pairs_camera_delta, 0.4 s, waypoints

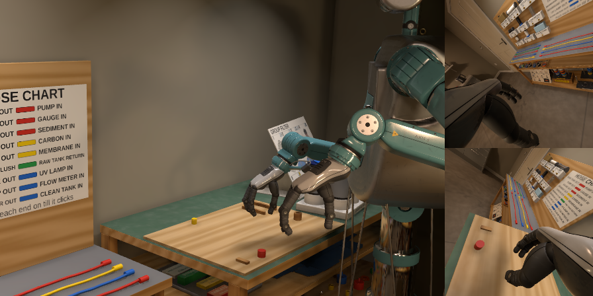R 118 188 1728, -3 98 21, -96 3 -27, 39, tips 15 20 124, 24 74 125, 7 74 125. L 169 152 1142, -3 98 21, 94 -4 34, 77, tips 15 -1 124, 24 -93 126, 7 -93 126. Base. Camera 658, 3 -98 -21

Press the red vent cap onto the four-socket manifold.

R: position x=-3 y=+55 z=-73 rotation rx=-0.1 ry=-9.8 rz=-1.8 grip=+1 thumb thumb_x=+0 thumb_y=+0 thumb_z=+0 index index_x=+0 index_y=+0 index_z=-1 middle middle_x=+0 middle_y=+0 middle_z=+0 | L: position x=+0 y=+0 z=+0 grip=-1 thumb thumb_x=+0 thumb_y=+0 thumb_z=+0 index index_x=+0 index_y=-1 index_z=+0 middle middle_x=+0 middle_y=+0 middle_z=+0
